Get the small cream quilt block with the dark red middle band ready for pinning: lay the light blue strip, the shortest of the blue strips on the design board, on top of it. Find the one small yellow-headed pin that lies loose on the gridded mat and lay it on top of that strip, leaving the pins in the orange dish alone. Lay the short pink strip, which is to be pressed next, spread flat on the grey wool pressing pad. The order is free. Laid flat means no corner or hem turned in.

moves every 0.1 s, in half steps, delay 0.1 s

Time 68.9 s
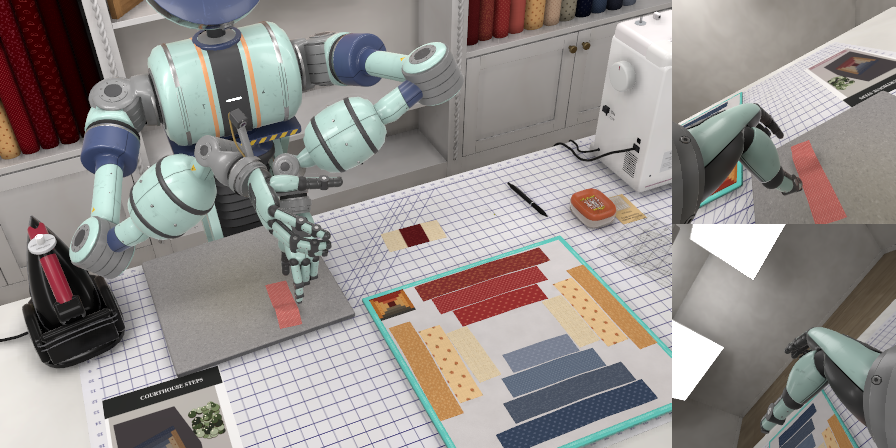C540 R488681470598511484482511402096t515488623i521606624m504606625r487607622e381724512 L466759513485599493467502594046t515495625i515412625m507457575r490460566e536679569

L554484492470480497500t500490500i500511500
L555488494469478498500t500491500i500512500
L554490492469478498500t500491500i500505500
L554492492469478498500t500498500i500505500
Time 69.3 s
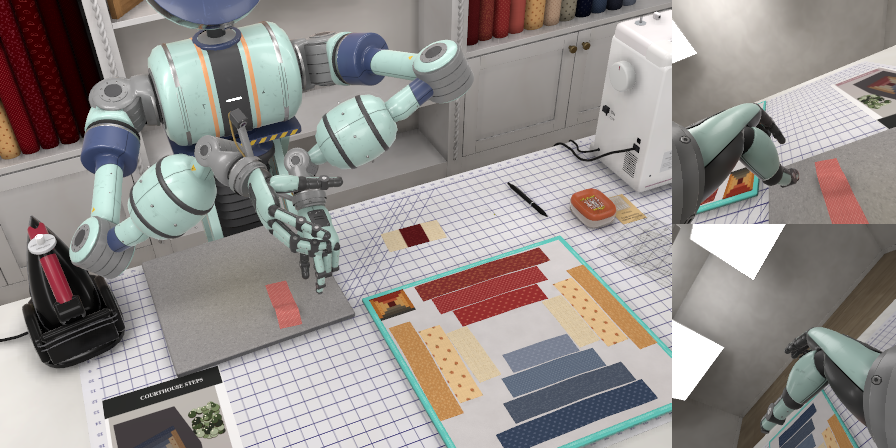C540 R488681470598511484482511402096t515488623i521606624m504606625r487607622e381724512 L476755510488596473455519588029t515484625i515424625m507457575r490460566e541680573

L554492492469478498500t500497500i500502500
L554494492469478498500i500503500
L556494491470476497500t500493499i501508499m500500498r500500498e508528501
L559496488472476499500t500499500i500501500m499500500r500500499e490494493
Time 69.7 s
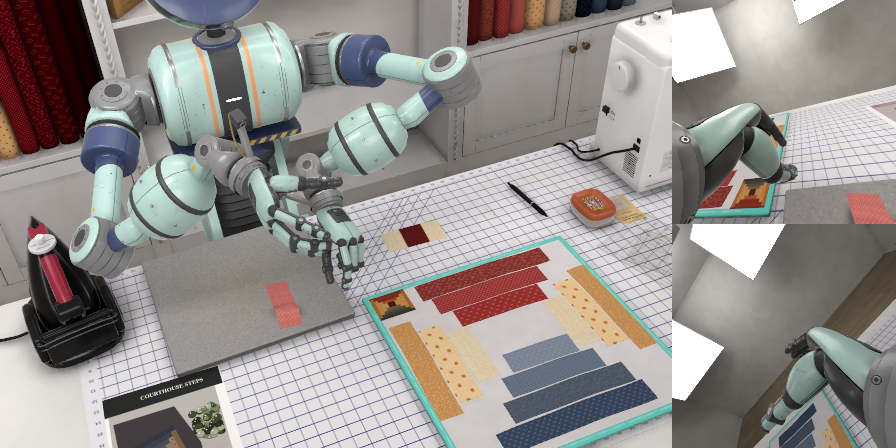C540 R488681470598511484482511402096t515488623i521606624m504606625r487607622e381724512 L489753507495586449441539571020t515478625i515430625m507457575r490460566e545686575

L563496487472476499500i500499500e466452481
L569494485472474499500t500502500r500500501e454442475
L577490482474472499500e466464481
L586494478477470502500e487494490
